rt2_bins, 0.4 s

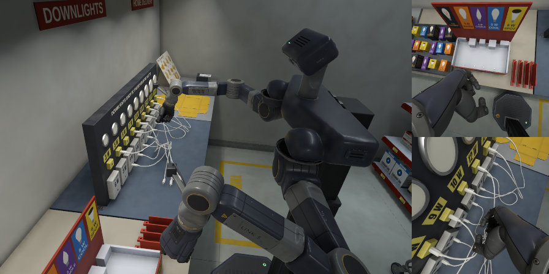R 630 -397 196, 37 49 -79, 7 -86 -50, 11, tips 17 29 106, 17 65 108, 7 44 74, -10 41 63, -22 40 58. L 354 383 301, -27 -51 -82, -69 -49 53, 11, tips 18 -29 106, 18 -66 107, 6 -44 74, -10 -40 66, -21 -39 60. Base. Camera 312 802 850, 4 -86 -50, -99 -9 8

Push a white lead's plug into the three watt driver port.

0 75 156 111 113 133 182 227 128 128 128 128 128 128 128 128 128 128 128 129 128 127 129 128 128 128 128 128 128 225 128 128 128 128 128 128 128 128 128 128 128 128 128 128 128 128 128 128
